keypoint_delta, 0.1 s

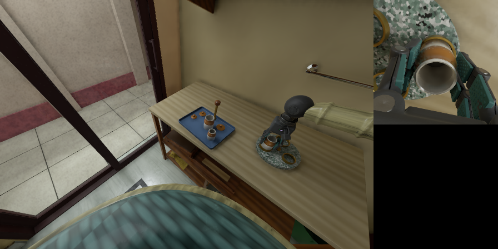R 432 532 384, 0 100 0, -81 0 59, 52. Camera 603, 0 72 69, 100 0 0

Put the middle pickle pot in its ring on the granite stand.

R500501500515501489486500511
